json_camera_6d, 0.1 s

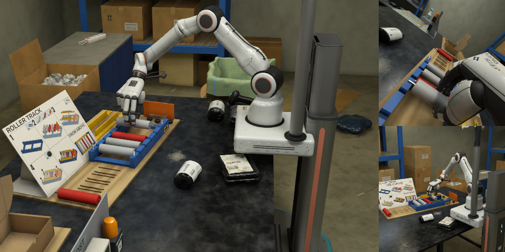R -253 -27 2113, -7 97 22, -29 19 -94, 33, tips 21 41 176, 33 95 178, 8 95 177, -14 60 80, -31 59 72. Base. Camera 977, 0 -91 -42
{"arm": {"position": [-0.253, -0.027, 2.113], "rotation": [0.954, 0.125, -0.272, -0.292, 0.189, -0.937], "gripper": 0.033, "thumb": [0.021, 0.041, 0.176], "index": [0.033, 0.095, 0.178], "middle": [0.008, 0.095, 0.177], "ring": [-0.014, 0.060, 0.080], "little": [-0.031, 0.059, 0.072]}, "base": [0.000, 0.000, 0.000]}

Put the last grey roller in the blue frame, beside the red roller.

{"arm": {"position": [-0.251, -0.017, 2.127], "rotation": [0.955, 0.122, -0.272, -0.292, 0.196, -0.936], "gripper": 0.018, "thumb": [0.022, 0.063, 0.170], "index": [0.032, 0.084, 0.175], "middle": [0.008, 0.085, 0.174], "ring": [-0.014, 0.061, 0.079], "little": [-0.031, 0.059, 0.072]}, "base": [0.000, 0.000, 0.000]}
